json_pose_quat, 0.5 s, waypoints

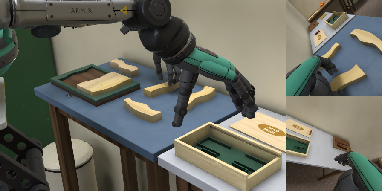R 413 -420 269, 0 0 -100, 100 0 0, 96, tips 15 -12 123, 21 106 124, 4 106 125, -13 107 122, -28 104 102. L 556 276 42, 1 -2 -100, -30 96 -2, 45, tips 15 -16 124, 24 -76 125, 6 -77 125, -10 -40 66, -21 -39 59. Base. Camera 132 -1086 638, 22 88 -41, 96 -28 -8
{"right": {"position": [0.413, -0.420, 0.269], "rotation": [0.000, -0.707, -0.707, 0.000], "gripper": 0.096, "thumb": [0.015, -0.012, 0.123], "index": [0.021, 0.106, 0.124], "middle": [0.004, 0.106, 0.125], "ring": [-0.013, 0.107, 0.122], "little": [-0.028, 0.104, 0.102]}, "left": {"position": [0.556, 0.276, 0.042], "rotation": [0.002, -0.150, 0.989, -0.010], "gripper": 0.045, "thumb": [0.015, -0.016, 0.124], "index": [0.024, -0.076, 0.125], "middle": [0.006, -0.077, 0.125], "ring": [-0.010, -0.040, 0.066], "little": [-0.021, -0.039, 0.059]}, "base": [0.000, 0.000, 0.000]}

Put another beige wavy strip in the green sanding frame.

{"left": {"position": [0.557, 0.275, 0.025], "rotation": [0.003, -0.149, 0.989, -0.010], "gripper": 0.033, "thumb": [0.015, -0.023, 0.124], "index": [0.024, -0.069, 0.125], "middle": [0.006, -0.069, 0.125], "ring": [-0.010, -0.041, 0.065], "little": [-0.021, -0.039, 0.060]}}
